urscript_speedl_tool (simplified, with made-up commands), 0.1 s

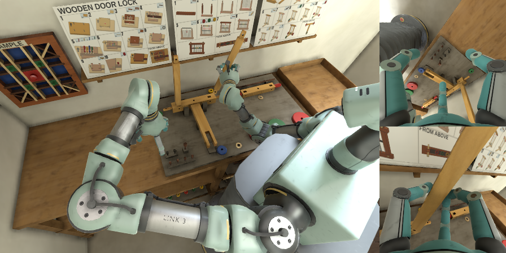R 212 634 799, 13 14 98, 95 25 -17, 21, tips 0 -30 147, 7 11 141, -4 11 141. L -117 611 355, 0 100 0, -100 0 4, 100, tips 0 58 147, 50 -29 147, -50 -29 147. Base. Camera 1780, 1 83 56, 100 -2 0

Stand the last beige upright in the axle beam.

right: speedl(in_tool([-0.060, -0.070, 0.024, 0.62, 0.15, -0.35]), a=5)
right: rq_move(243)
right: set_thumb([0.000, 0.000, 0.000])
right: set_index([0.000, 0.000, 0.000])
right: set_middle([0.000, 0.000, 0.000])
left: speedl(in_tool([0.000, 0.000, 0.000, 0.00, 0.00, 0.00]), a=5)
left: rq_move(75)
left: set_thumb([0.000, 0.000, 0.000])
left: set_index([0.000, 0.000, 0.000])
left: set_middle([0.000, 0.000, 0.000])
set_base([0.000, 0.000, 0.00])
